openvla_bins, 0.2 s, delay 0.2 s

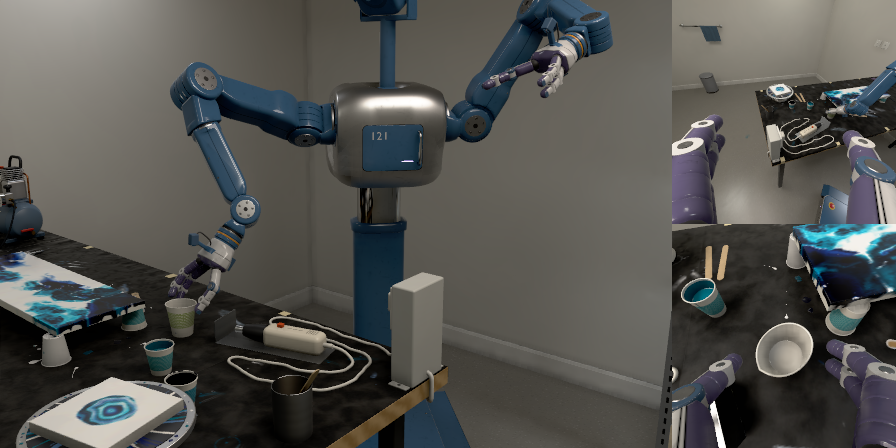R -326 168 1436, -51 83 -22, -63 -18 76, 93, tips 0 -55 146, 12 54 146, -12 54 146. L 352 -271 1270, -78 53 -33, -50 -21 84, 126, tips 0 75 145, 12 -74 147, -12 -74 147. Camera 586, -1 -97 -25

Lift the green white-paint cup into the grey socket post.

125 132 127 128 128 128 132 128 130 128 128 123 128 128 123 128 128 128 128 128 128 128 255 128 128 128 128 128 128 128 128 128
